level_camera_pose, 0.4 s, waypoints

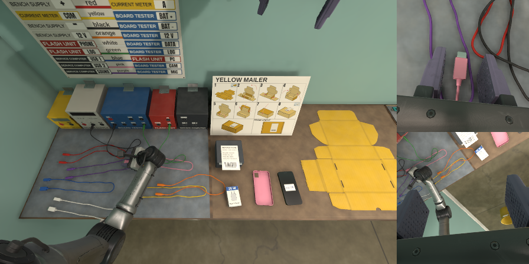R 172 180 355, 0 100 0, 90 0 -43, 94. L -330 794 285, -84 53 11, 13 0 99, 40. Base. Camera 823, 0 88 48, 100 0 0
R543545339500600500590500457094 L417699321416553511513500599040 B500500500

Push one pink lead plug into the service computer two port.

L417700321416553511513500599027
